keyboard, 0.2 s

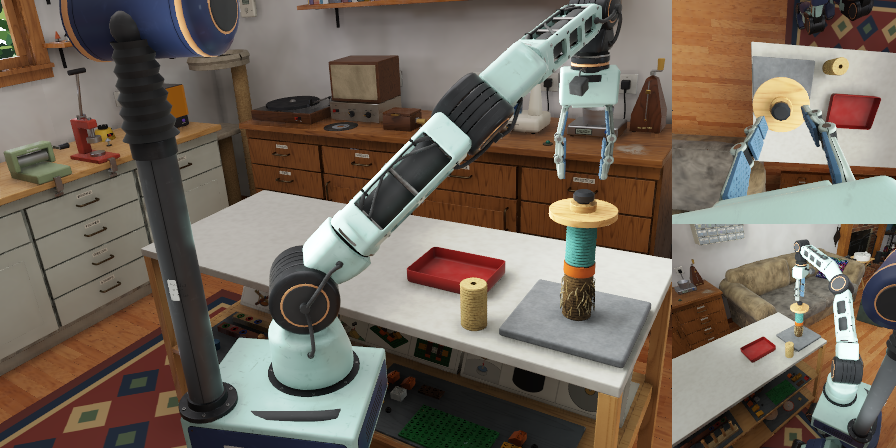R 428 383 1101, -1 100 -1, -96 -1 29, 60. Base. Camera 726, -4 38 92, 100 9 0

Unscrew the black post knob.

> d2 f1
